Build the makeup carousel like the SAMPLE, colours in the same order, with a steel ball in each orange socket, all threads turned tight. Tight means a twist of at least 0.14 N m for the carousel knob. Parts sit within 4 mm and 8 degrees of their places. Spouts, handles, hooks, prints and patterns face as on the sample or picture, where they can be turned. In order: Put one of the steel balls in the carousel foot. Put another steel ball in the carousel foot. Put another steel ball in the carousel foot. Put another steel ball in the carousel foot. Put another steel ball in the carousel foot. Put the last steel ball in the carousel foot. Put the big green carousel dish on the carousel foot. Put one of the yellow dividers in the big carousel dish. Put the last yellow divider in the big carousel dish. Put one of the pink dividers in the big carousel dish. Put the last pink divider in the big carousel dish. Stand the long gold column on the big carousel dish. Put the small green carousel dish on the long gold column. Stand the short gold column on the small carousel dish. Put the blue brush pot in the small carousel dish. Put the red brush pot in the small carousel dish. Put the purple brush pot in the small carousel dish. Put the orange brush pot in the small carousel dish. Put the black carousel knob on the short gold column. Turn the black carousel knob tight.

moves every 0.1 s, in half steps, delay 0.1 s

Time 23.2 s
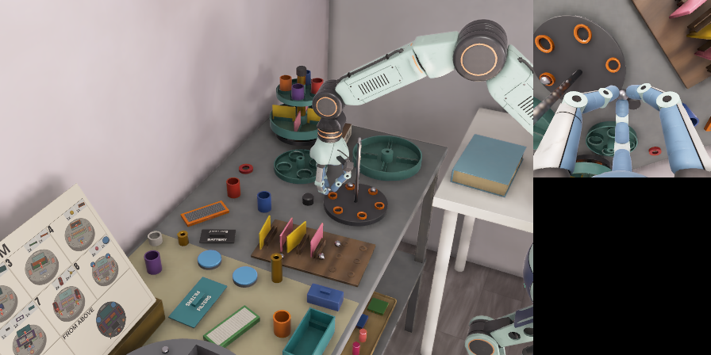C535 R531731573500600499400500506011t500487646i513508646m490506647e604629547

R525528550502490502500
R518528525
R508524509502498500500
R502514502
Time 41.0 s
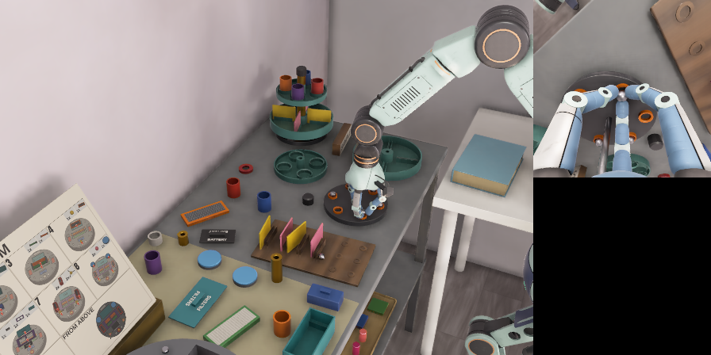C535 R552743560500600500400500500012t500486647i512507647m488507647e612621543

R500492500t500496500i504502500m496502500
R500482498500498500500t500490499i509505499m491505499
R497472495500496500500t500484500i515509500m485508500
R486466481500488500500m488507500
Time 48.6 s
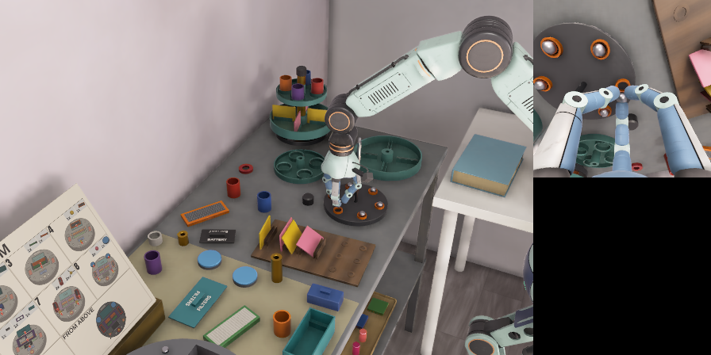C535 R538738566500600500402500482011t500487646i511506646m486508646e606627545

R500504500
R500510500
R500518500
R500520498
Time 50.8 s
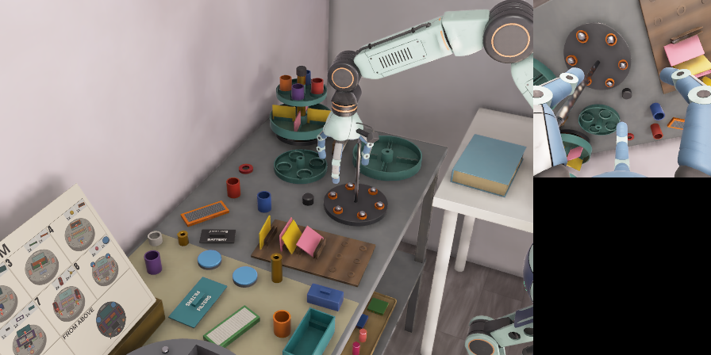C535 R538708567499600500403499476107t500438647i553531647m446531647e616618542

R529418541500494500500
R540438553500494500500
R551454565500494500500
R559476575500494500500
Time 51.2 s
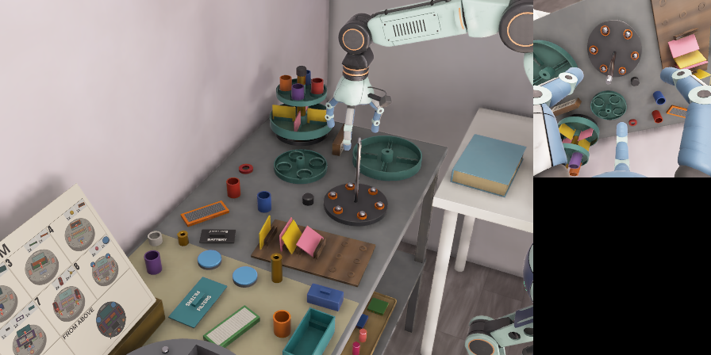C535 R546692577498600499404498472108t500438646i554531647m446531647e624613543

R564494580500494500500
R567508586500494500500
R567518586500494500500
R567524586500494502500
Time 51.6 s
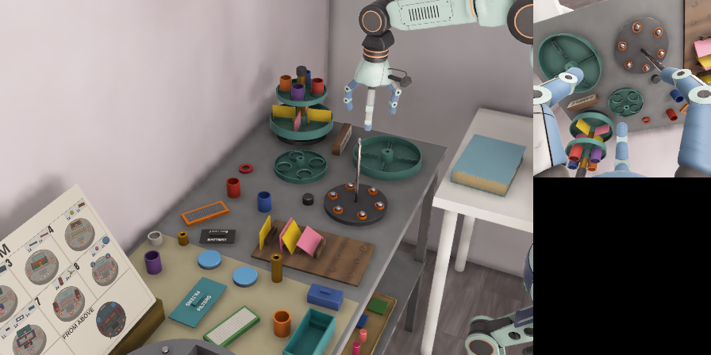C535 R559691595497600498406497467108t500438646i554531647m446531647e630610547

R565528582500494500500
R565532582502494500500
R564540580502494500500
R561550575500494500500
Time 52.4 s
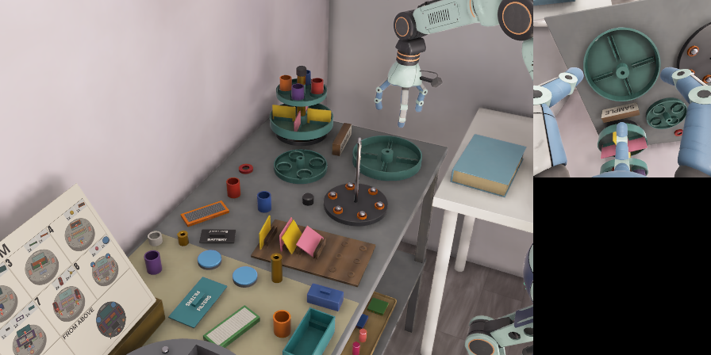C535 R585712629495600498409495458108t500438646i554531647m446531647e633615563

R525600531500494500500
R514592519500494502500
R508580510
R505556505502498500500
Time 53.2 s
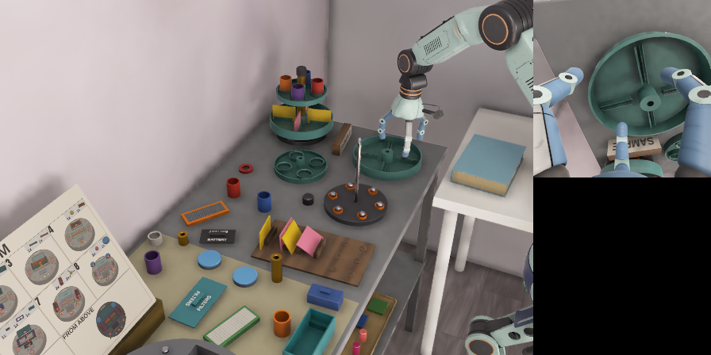C535 R590739636495600498412495453108t500438646i554531647m446531647e628626576

hold
R500504500
R500510500500498500500
R500520500
R500526500500498500500
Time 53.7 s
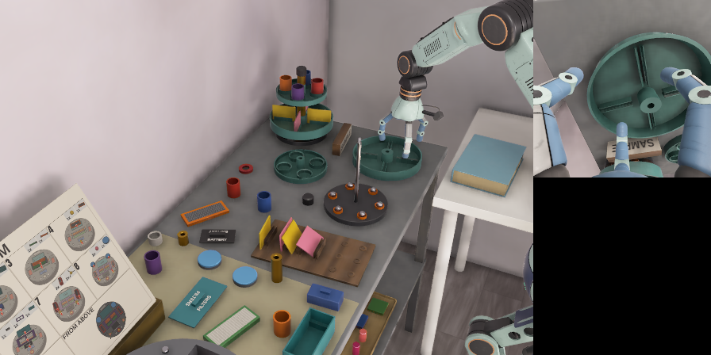C535 R590741636495600498412495453108t500438646i554531647m446531647e628627576

R500526500
R500524500
R498516500
R498510500
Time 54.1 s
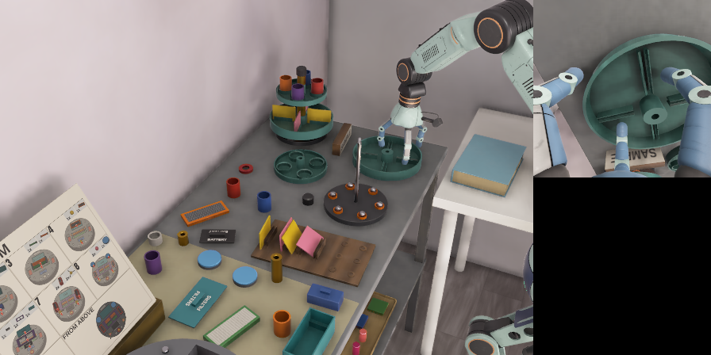C535 R590746636495600497412495452108t500438646i554531647m446531647e627629578

hold
R500502500
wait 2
Rt500510500i497498499m504498499
hold
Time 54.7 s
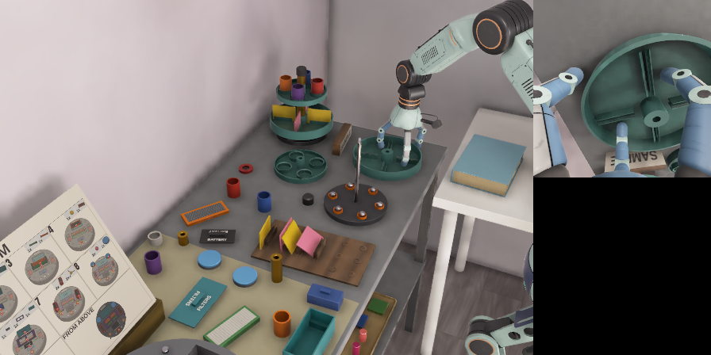C535 R590747636495600498412495452108t500438646i554531647m446531647e626630579

Rt500507500i496498500m504498500
Rt500501500i495497500m505497500
Rt500494500i495497500m505497500
Ri495498500m505497500
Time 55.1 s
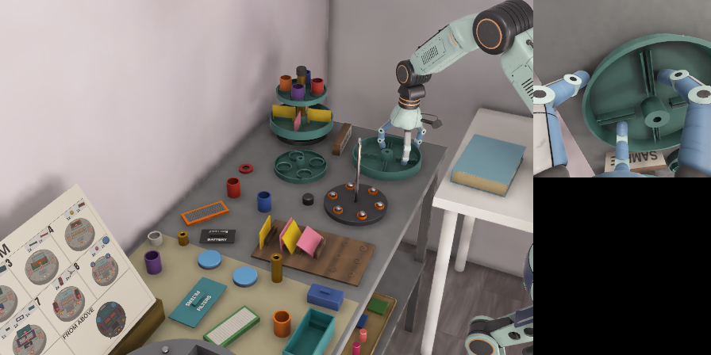C535 R590747636495600498412495452096t500446646i549528647m451528646e626630579

Ri495497500m505497500
Ri495497500m505497500
Rt500503500i499499500m501500500
Rt500510500i491495499m509495499
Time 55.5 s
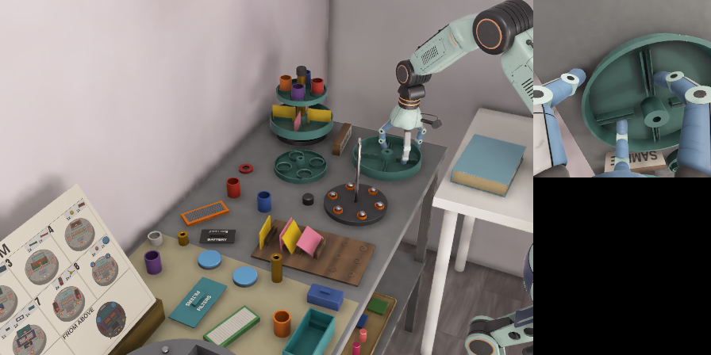C535 R590747636495600498412495452092t500440646i545526646m455525646e626630579

Rt500520499i480489497m520489497
Rt500527496i469482491m531482491
Rt500527496i467481490m533481490
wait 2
R500486500m531481490
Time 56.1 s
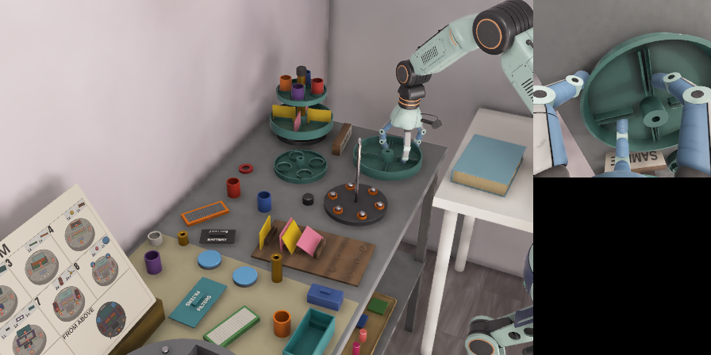C535 R590747636495600498412495452084t500446646i542524646m459524646e626630579

R500470500
R500444500500494502500
R500420498500490502500
R496404493500490500500
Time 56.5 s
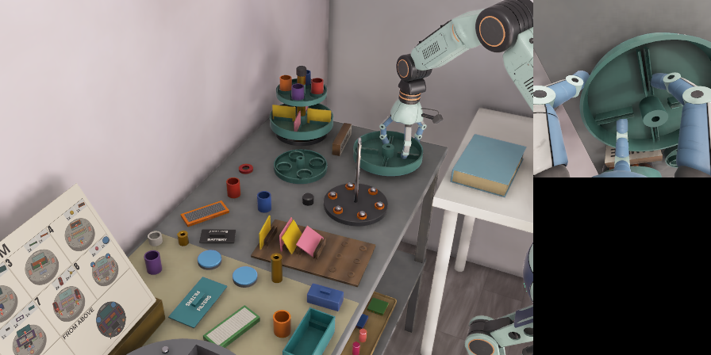C535 R590741636495600498413495451084t500446646i542524646m458524646e628627576

R494400489500488500500
R488402482498486500500
R482404473498488500500
R474410465500488500500
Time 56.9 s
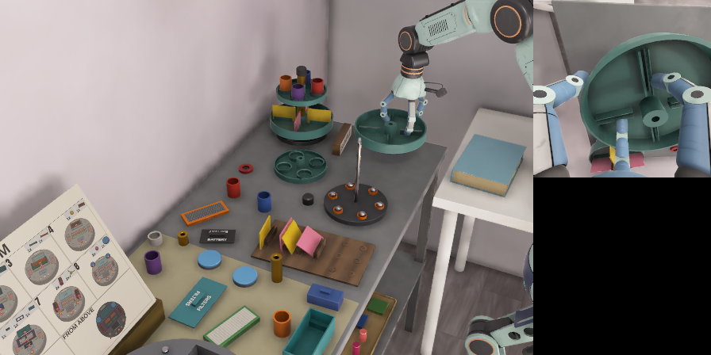C535 R588720633495600498418495443084t500446646i542524646m458524646e632619568

R468416458500486500500
R462422447498486500500
R458432437498488500500
R453444432498488500500
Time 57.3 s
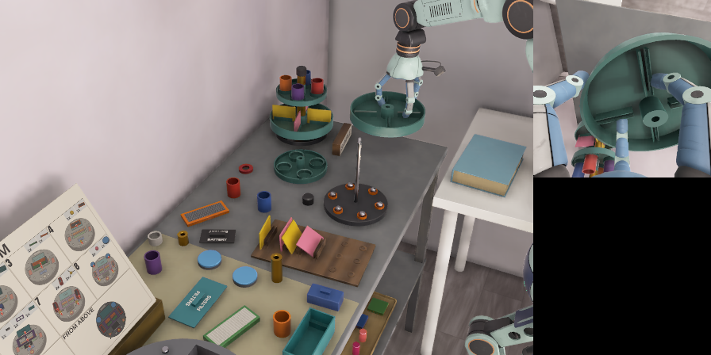C535 R582701624496600498424495435084t500446646i542524646m458524646e634613559

R450454429498488500500i469480490
R447462425498488500500
R446466421498486500500
R444472420498486502500
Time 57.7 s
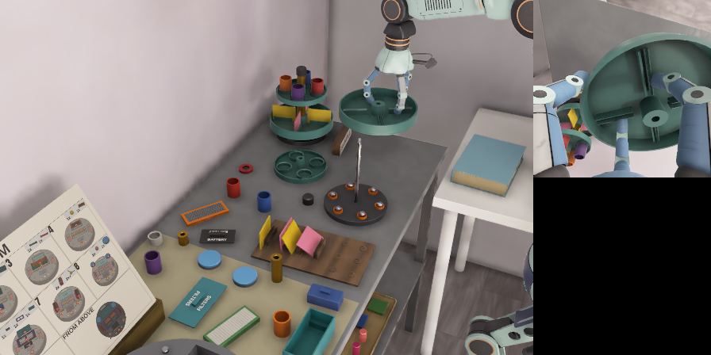C535 R571690608497600497430496429084t500446646i542524646m458524646e634609550

R446480421498488502500
R453498434498490500500
R465514450498492500500
R479522470498494500500
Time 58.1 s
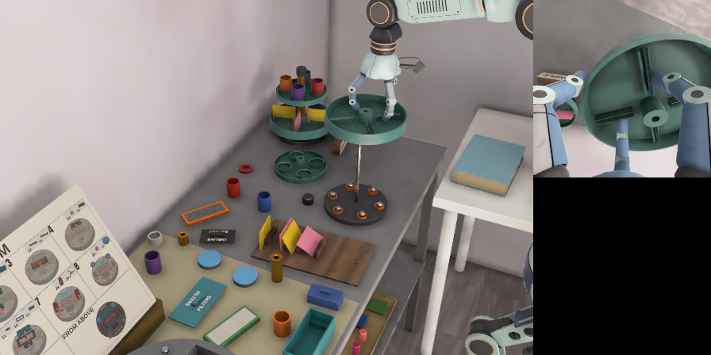C535 R560687591497600497437496422084t500446646i542524646m459524646e633608545

R494518489
R500510498
R500502500498500502500
R500500500
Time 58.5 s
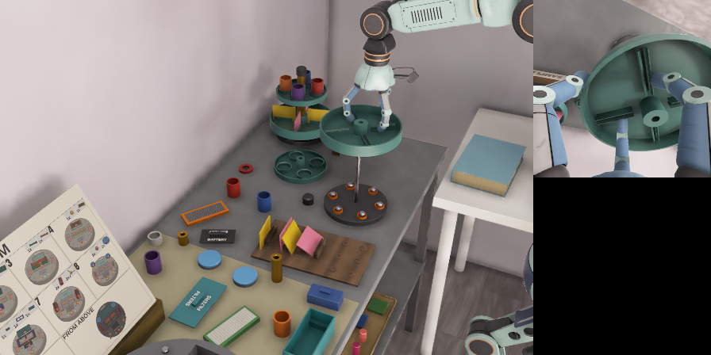C535 R558691587497600496439495421084t500446646i542524646m459524646e631609544

hold
hold
R500500500
R500502500
R500506500
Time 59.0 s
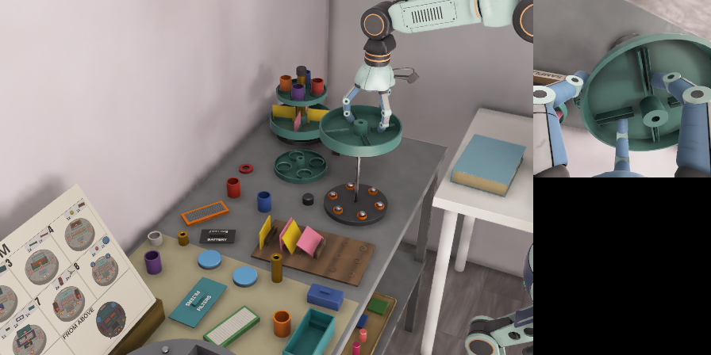C535 R558691587497600496439495421084t500446646i542524646m459524646e632609544

R500508500
R500508500498500502500
R500508500
R500508500
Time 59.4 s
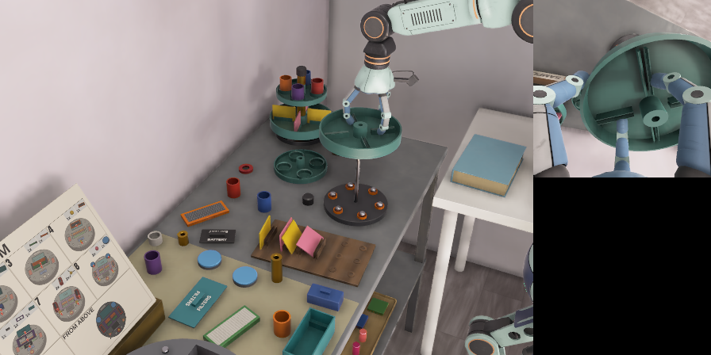C535 R558693587496600496439494421084t500446646i542524646m459524646e631609545

R500508500
R502508498
R502508500
R500508500
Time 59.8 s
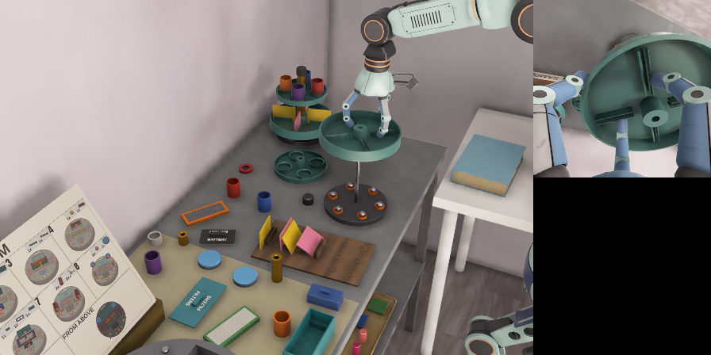C535 R558695586496600496439494421084t500446646i542524646m459524646e631609545

R500508500
R500506500
R500504500
hold
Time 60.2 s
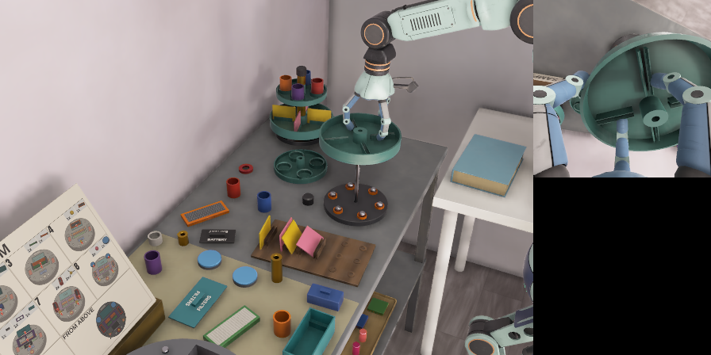C535 R558697587496600496439494421084t500446646i542524646m459524646e631610545

hold
hold
R500506500
R500514500
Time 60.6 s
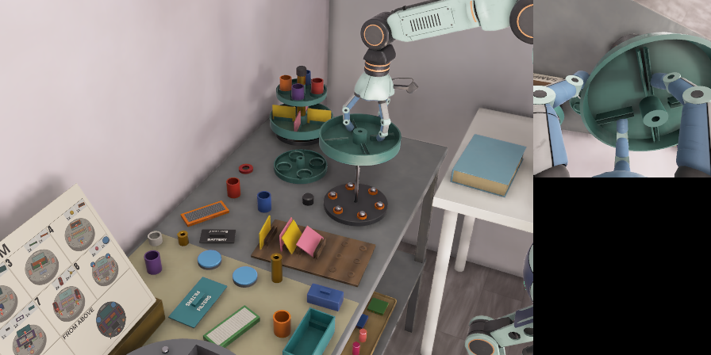C535 R557697587496600496439494421084t500446646i542524646m459524646e631610545

R500526500
R500536500
R500552500
R500564500
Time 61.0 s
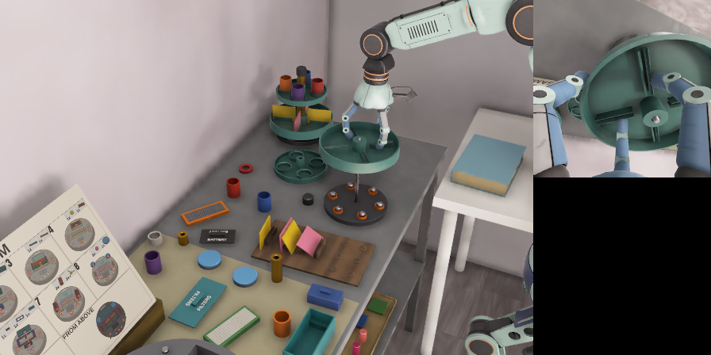C535 R557704587496600496439494421084t500446646i542524646m459524646e629611546

R500572500
R502576500i470480490m530480490
R502578500
R500572500
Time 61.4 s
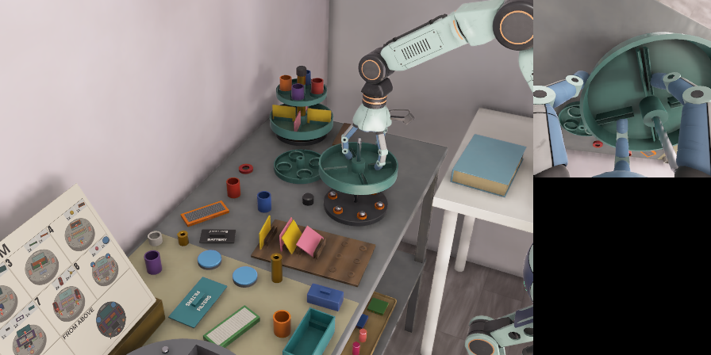C535 R557721587496600495439494421084t500446646i542524646m458524646e624614549

R500562500
R500554500
R502544500
R500532500
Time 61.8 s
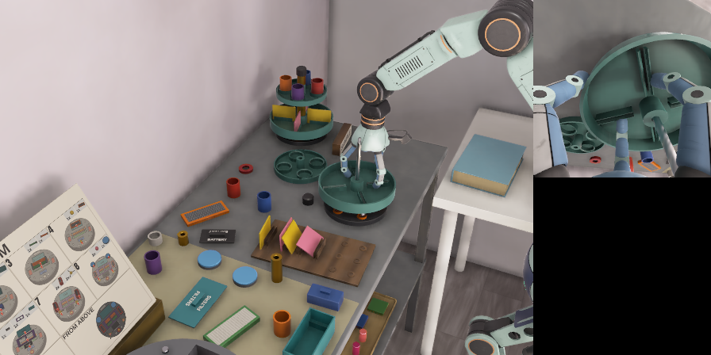C535 R557735587496600495439494421084t500446646i542524646m458524646e619619552

R500520500
R500510500
R500504500
hold
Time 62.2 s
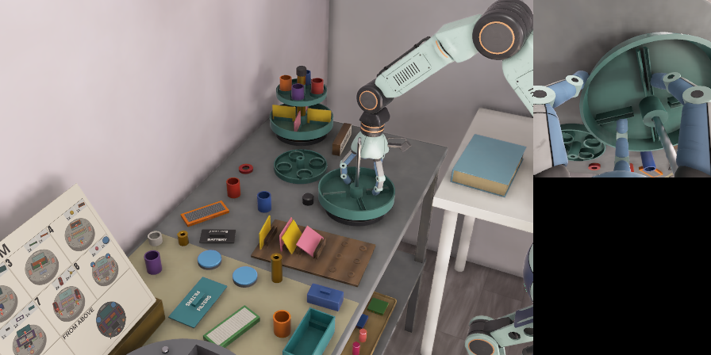C535 R557739587496600495439494421084t500446646i542524646m458524646e617621554

R500500500500500500500
hold
hold
R500498500t500522497i475484493m525484493
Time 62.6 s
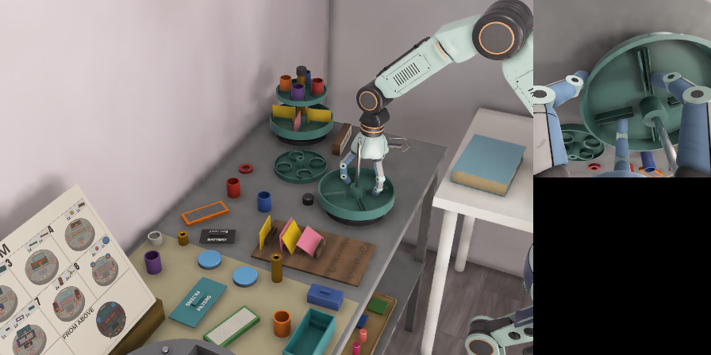C535 R557739587496600496439494421084t500446646i542524646m458524646e616621554

R500498500500500500500t500508500i490494499m510494499
R500496500t500499500i501500500m499500500
R500492500t500497500i502501500m497501500
R500486500t500496500i504502500m496502500
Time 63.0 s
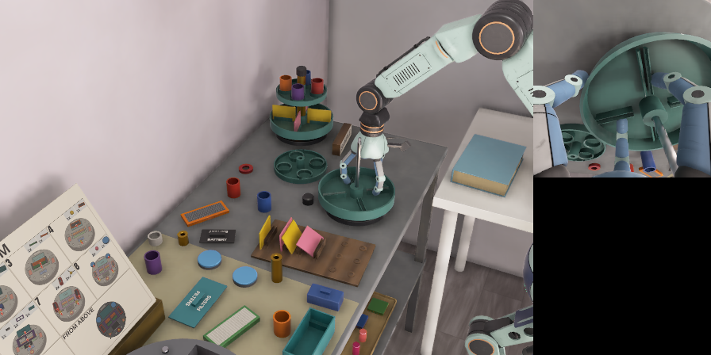C535 R557739587496600496439495421088t500444647i543525647m457525647e617621554

R500478500t500495500i507504500m493504500
R500460500t500498500i506504500m495504500
R500444500t500502500i503502500m497502500
R502430500
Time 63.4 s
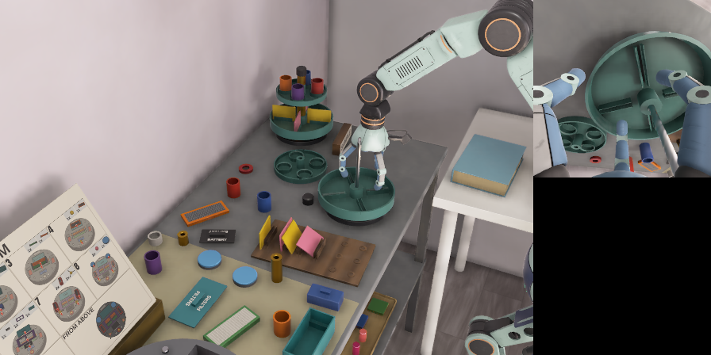C535 R557732587496600496439494421099t500440647i549528647m451528647e619619552

R502426500
R500434500
R498450500
R500466500
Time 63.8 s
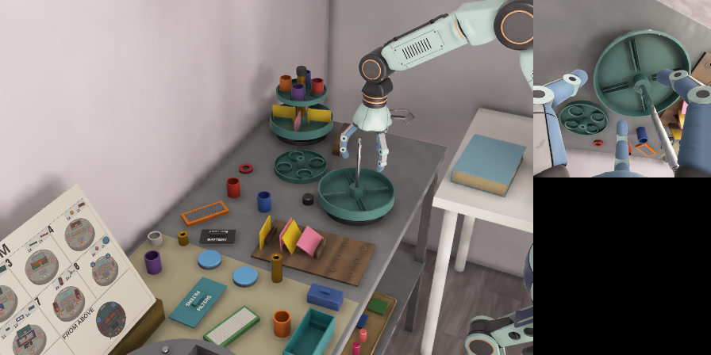C535 R558717586496600496439494421098t500443647i549528647m451528647e625614549

R500478500
hold
hold
hold
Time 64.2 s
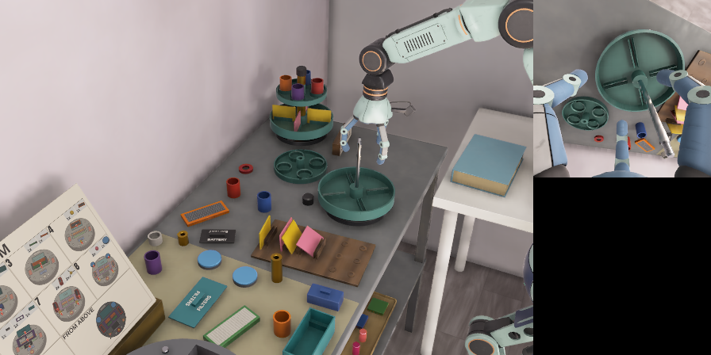C535 R557713586496600496439494421098t500443647i549528647m451528647e626613548

R500500500
hold
B502502500
B505506500
B508510500
B511514500
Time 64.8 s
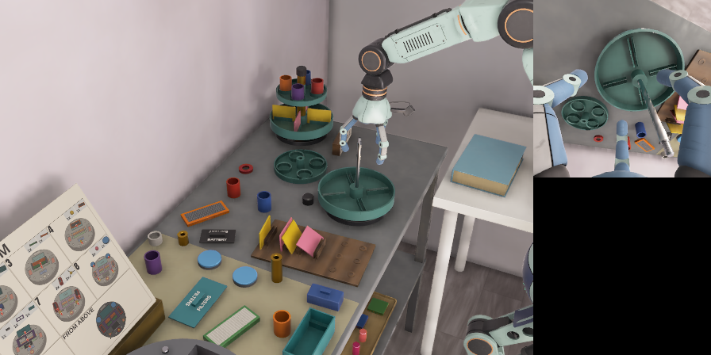C535 R557713586496600496439494421098t500443647i549528647m451528647e625613547

B514518500
B517522500
B520525500
B522527500
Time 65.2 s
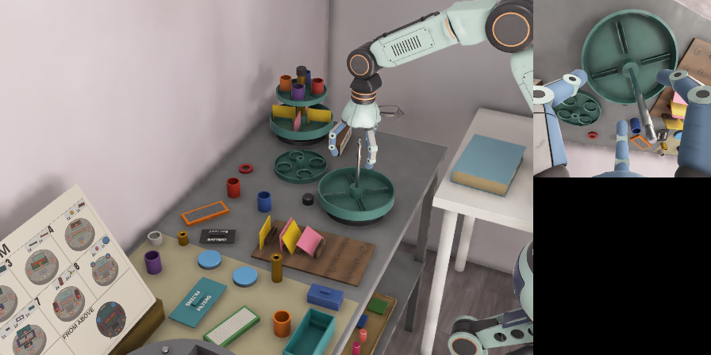C535 R548713581496600496439494421098t500443647i549528647m451528647e617613542

B524530500
B526533500
B527535500
B529536500
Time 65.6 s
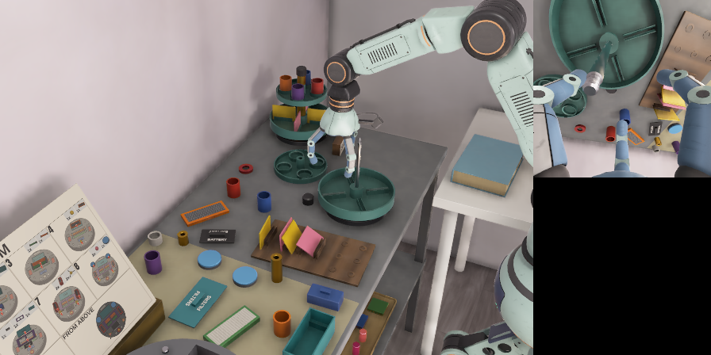C535 R534713572496600496439494421098t500443647i549528647m451528647e602613533

B529537499
B530538499
B530538500
B529537500
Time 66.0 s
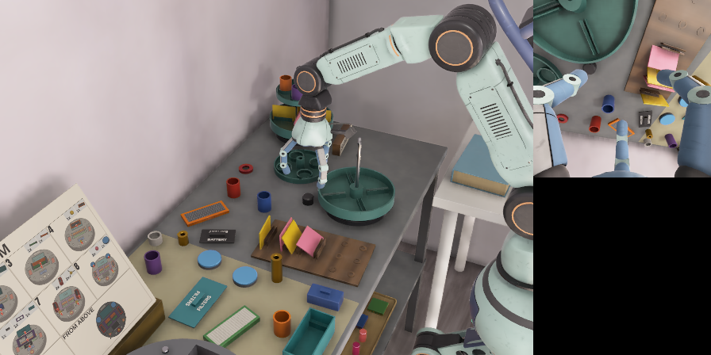C535 R516713561496600496439494421098t500443647i549528647m451528647e585613522

B529536500
B528534500
B526533500
B525532500
